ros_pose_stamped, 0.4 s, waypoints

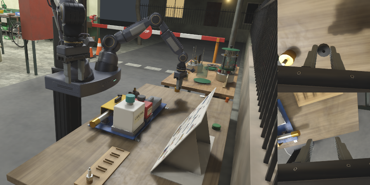R 351 -539 336, 0 0 -100, -17 -99 0, 48. L 529 385 77, 1 0 -100, -24 -97 0, 27. Base. Camera 877 -1170 592, -37 86 -35, 91 41 7
right_pose: {position: {x: 0.3512, y: -0.5388, z: 0.3364}, orientation: {x: -0.996, y: 0.087, z: -0.001, w: 0.000}}
right_gripper: {position: 0.0477}
left_pose: {position: {x: 0.5294, y: 0.3853, z: 0.0771}, orientation: {x: -0.992, y: 0.122, z: -0.004, w: 0.002}}
left_gripper: {position: 0.0265}
base: {forward: 0.0000, left: 0.0000, turn_left: 0.000}

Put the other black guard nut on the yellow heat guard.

right_pose: {position: {x: 0.3512, y: -0.5394, z: 0.3362}, orientation: {x: -0.996, y: 0.086, z: -0.001, w: 0.001}}
left_pose: {position: {x: 0.4807, y: 0.2333, z: 0.1058}, orientation: {x: -0.996, y: 0.093, z: -0.001, w: 0.001}}
left_gripper: {position: 0.0182}
base: {forward: 0.0001, left: 0.0002, turn_left: 0.001}
